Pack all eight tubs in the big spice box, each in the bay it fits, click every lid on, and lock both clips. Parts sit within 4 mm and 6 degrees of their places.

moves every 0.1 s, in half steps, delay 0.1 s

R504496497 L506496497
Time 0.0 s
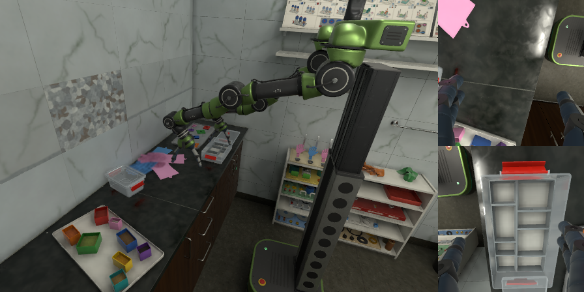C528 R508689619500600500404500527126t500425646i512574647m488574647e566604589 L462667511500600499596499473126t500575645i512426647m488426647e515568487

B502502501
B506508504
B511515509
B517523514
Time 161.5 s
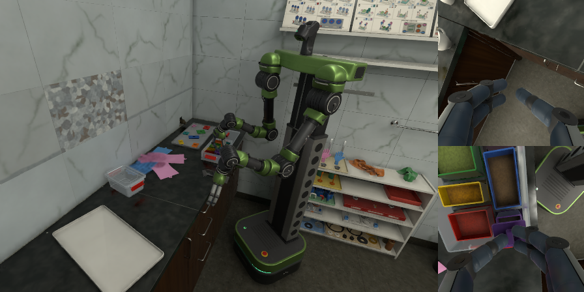C528 R506696602502600499592498462005t500488645i512510647m488510646e595670628 L496684454471584454494547588012t500515645i512486647m488486646e585661501

hold
hold
R503508499
R504518497497502501500
R505530498
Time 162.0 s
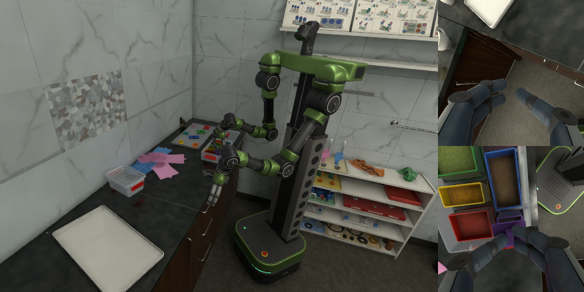C528 R506696603502600499592498462005t500488645i512510647m488510646e596670628 L496684454471584454494547588012t500515645i512486647m488486646e585661501

R504536500
R502534501500500500500
R502526501
R502520501
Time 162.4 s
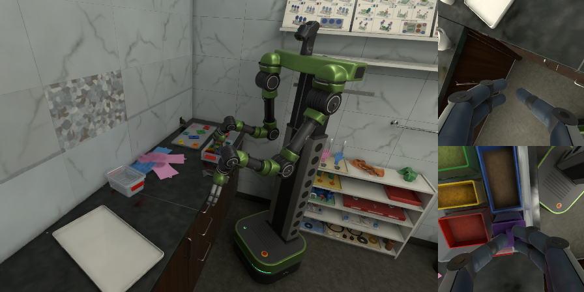C528 R507702602502600498592497461005t500488645i512510647m488510646e598670629 L496684454471584454494547588012t500515645i512486647m488486646e585661501

R502516501
R502514501
R502518501
hold
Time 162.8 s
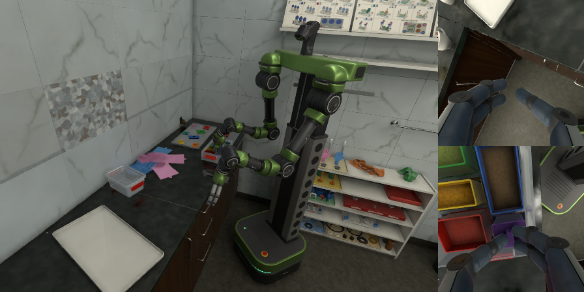C528 R506704602502600498592498461005t500488645i512510646m488510646e598670629 L496684454470584454494547588012t500515645i512486647m488486646e585661501

hold
hold
R502508501t500505499i500495499m500496499
R501502503t500499500i500499500m500499500
R501500503t500498500i500502500m500502500
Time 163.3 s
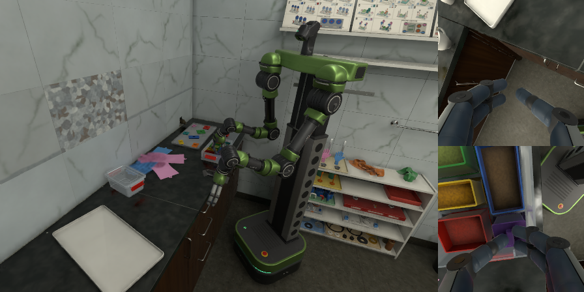C528 R506704602502600498592498461005t500488644i512510646m488511646e598670629 L496684454470584454494547588012t500515645i512486647m488486646e585661501

Rt500497500i500503500m500503500
Rt500497500i500504500m500503500
R502500501t500497500
Rt500497500m500502500
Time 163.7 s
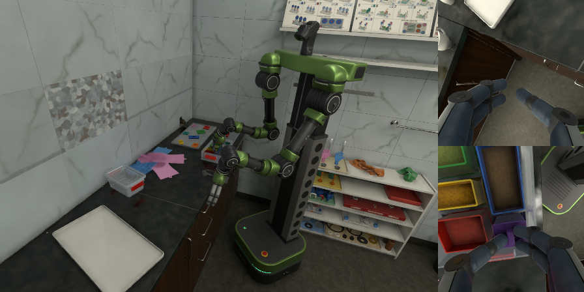C528 R506704603502600498592497461011t500486644i512513646m488513646e598670629 L496684454471584454494547588012t500515645i512486647m488486646e585661501

R502498501i500502500m500502500
R502488501t500498501m500502500
R499476502t500498501m500501500
R486468513500504500500t500500501i500502500m500501500
R471466528500510500500m500501500
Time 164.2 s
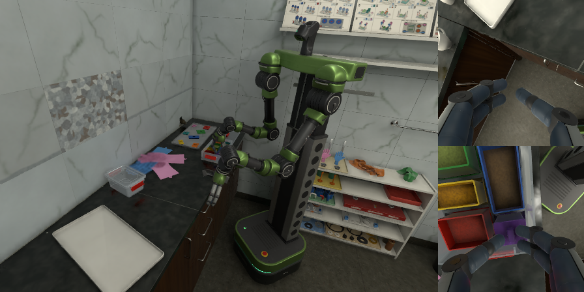C528 R506702603502600498592497461015t500483645i512515646m488515646e598670629 L496684454471584454494547588012t500515645i512486647m488486646e585661501

R442472553500520500500t500500501
R416480575500530500500t500499500i500501500m500501500
R395488593500536500500
R382492604502540501500t500499500
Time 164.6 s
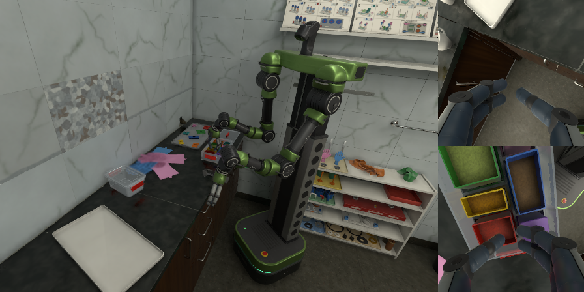C528 R495697612502600497586497450017t500483645i512516646m488516646e590672624 L496684454470584454494547588012t500515645i512486647m488486646e585661501

R376494610502542501500
R375496612502542501500t500499500i500501500m500501500
R374496614502542501500
R375498612502542501500
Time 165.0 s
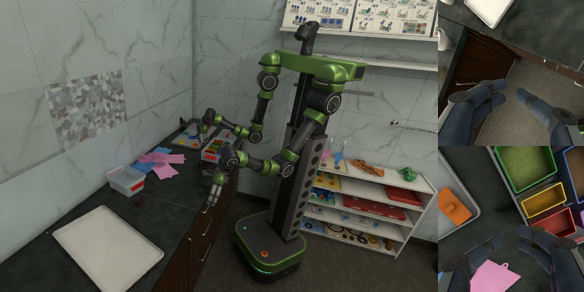C528 R474697630502600497572496430018t500482645i512517646m488517646e569672620 L496684454471584454494547588012t500515645i512486647m488486646e585661501

R375498612502544501500
R375502612502544501500
R375510609504542502500
R379522605504540502500
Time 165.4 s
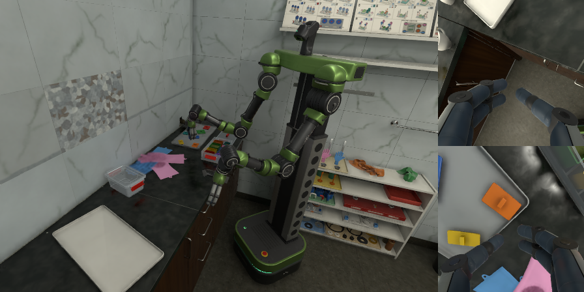C528 R454697647502600496554496416019t500481645i512517646m488517646e545667624 L496684454471584454494547588012t500515645i512486647m488486646e585661501

R399538589502536501500
R421550571502528501500
R452552542502518501500
R475542521
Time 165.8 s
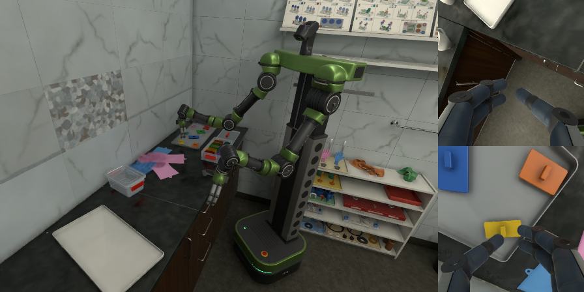C528 R436703663502600496535496406019t500481645i512517646m488517646e525656631 L496684454471584454494547588012t500515645i512486647m488486646e585661501

R493526505
hold
hold
hold
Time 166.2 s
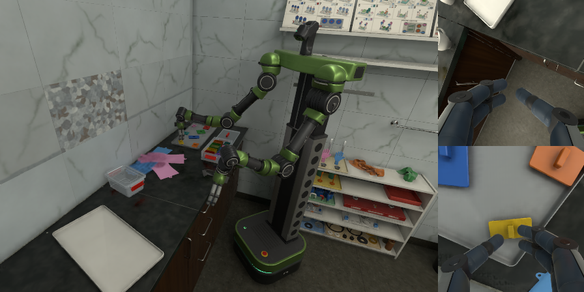C528 R432709666501600497531497405019t500481645i512517646m488517646e522654633 L496684454471584454494547588012t500515645i512486647m488486646e585661501

R503498499
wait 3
R504496497
hold
R504496497
hold
hold
R504506500502502501500
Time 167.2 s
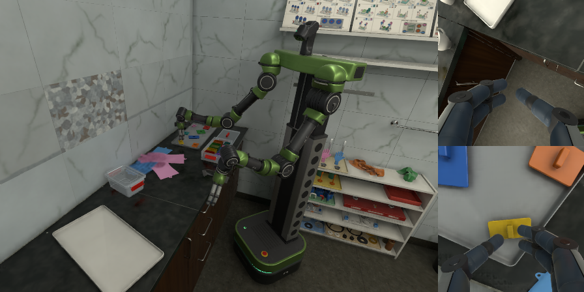C528 R432709666501600497531497405019t500481645i512517646m488517646e522654632 L496684454471584454494547588012t500515645i512486647m488486646e585661501

R504516500
R504524500
R503526499
R503518499
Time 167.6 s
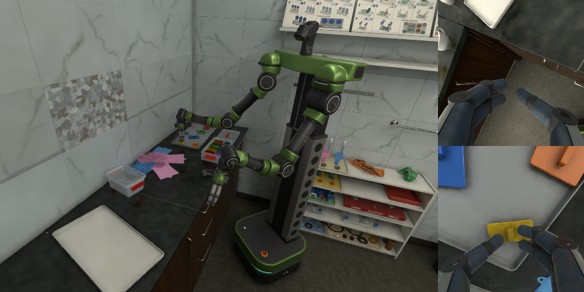C528 R432712666501600498530498405019t500481645i512517646m488517646e522654632 L496684454471584454494547588012t500515645i512486647m488486646e585661501

hold
hold
Rt500504500i500497500m500496500
Ri500496500m500495500
Rt500504500i500496500
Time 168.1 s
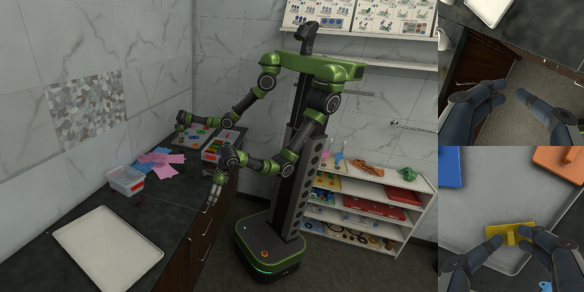C528 R432714666501600498530498405018t500482645i512517646m488517646e522654632 L496684454471584454494547588012t500515645i512486647m488486646e585661501

Rt500505500i500496500m500495500
Ri500496500m500495500
Rt500505500i500496500m500495500
Rt500499500i500495500m500500499
Rt500503499i500499500m500497499
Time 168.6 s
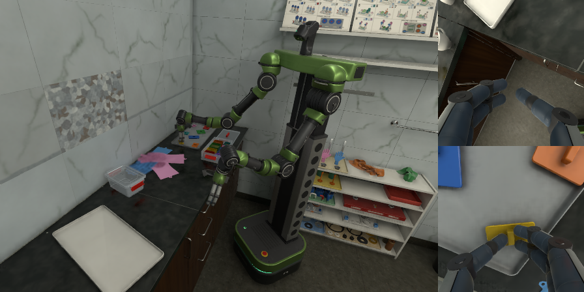C528 R432713666501600498530498405007t500487646i512512647m488511647e522654632 L496684454471584454494547588012t500515645i512486647m488486646e585661501

Rt500507497i500496498m500494497
Rt500511495i500494497m500491497
Rt500511495i500493497
Ri500493497m500491497
hold
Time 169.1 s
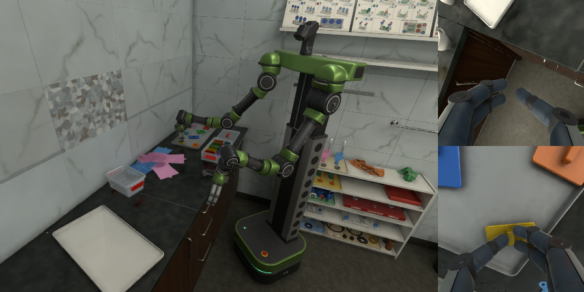C528 R432714666501600498530498405005t500489645i512511646m488511647e522654632 L496684454471584454494547588012t500515645i512486647m488486646e585661501

hold
R503486499
R503470499
R505444498
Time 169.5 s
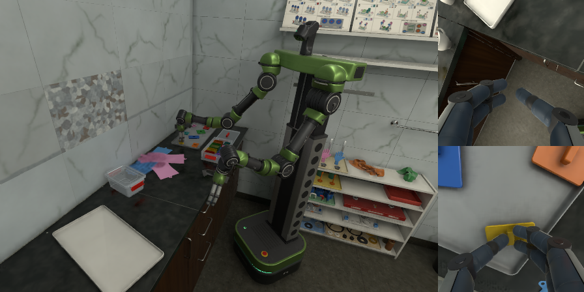C528 R432713666501600498530498405005t500489645i512511646m488511647e522654632 L496684454471584454494547588012t500515645i512486647m488486646e585661501

R510422494499496502500
R531412480500488500500
R557414463500478500500
R590432440500464500500
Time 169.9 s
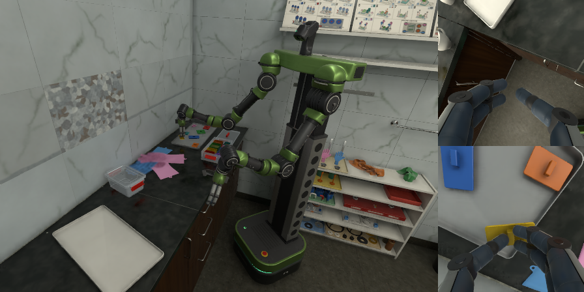C528 R435700664500600498534498406005t500489645i512511646m488511647e524655632 L496684454471584454494547588012t500515645i512486647m488486646e585661501

R615450423500454500500
R631470414500448500500
R636484413499446497500
R638494409499444497500
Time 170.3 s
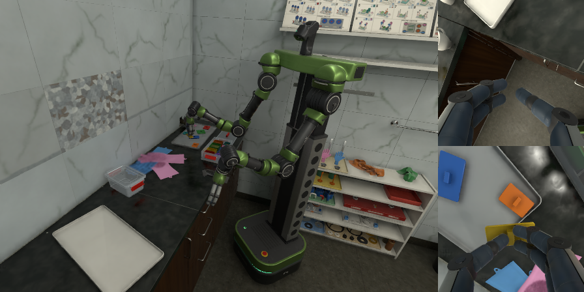C528 R454692652500600499558499418005t500489645i512511646m488511647e541665626 L496684454471584454494547588012t500515645i512486647m488486646e585661501

R637498411499444497500
R636502410498444499500
R632504412498446499500
R620510422498450499500
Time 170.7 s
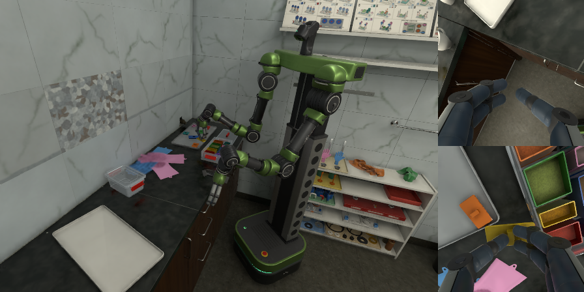C528 R477692636501600499581498441005t500489645i512511646m488511647e566672621 L496684454471584454494547588012t500515645i512486647m488486646e585661501

R602512435498458499500
R570516454498470499500
R545518472498482499500
R522514485
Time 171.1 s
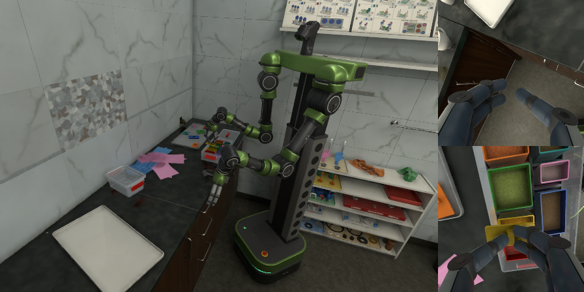C528 R493694626501600499592498462005t500489645i512511646m488511647e587672620 L496684454471584454494547588012t500515645i512486647m488486646e585661501

R510508494
hold
hold
hold
Ri500492496
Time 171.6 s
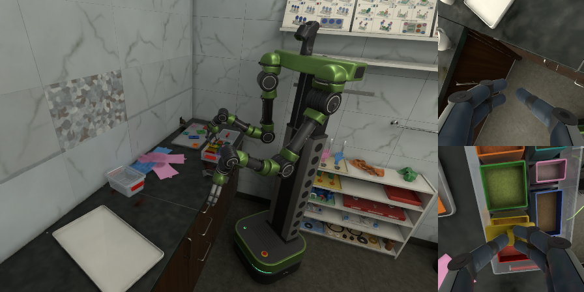C528 R495695625502600499593498464005t500489645i512511646m488511647e590672621 L496684454471584454494547588012t500515645i512486647m488486646e585661501

hold
R501500503
R501502503
hold
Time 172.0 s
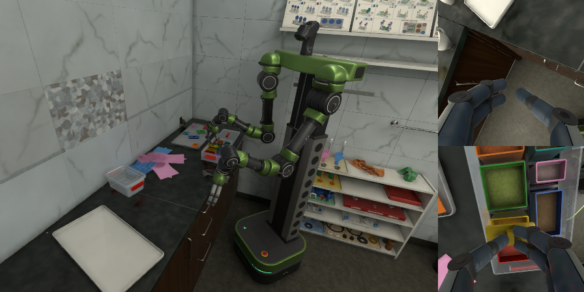C528 R495695625502600498593498464005t500489645i512511646m488511647e590672621 L496684454471584454494547588012t500515645i512486647m488486646e585661501

hold
hold
R503506499500498500500
R503516499
R502530501
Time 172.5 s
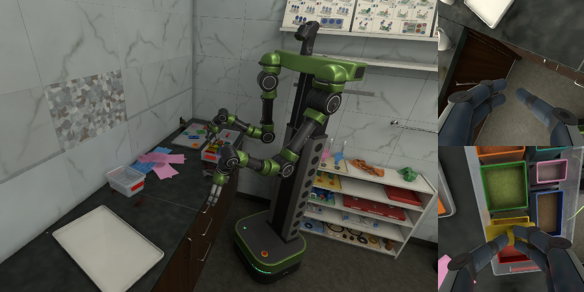C528 R495696625502600498593498464005t500489645i512511646m488511647e591672620 L496684454471584454494547588012t500515645i512486647m488486646e585661501

R502536501
R504534502
R504526502
R502518501
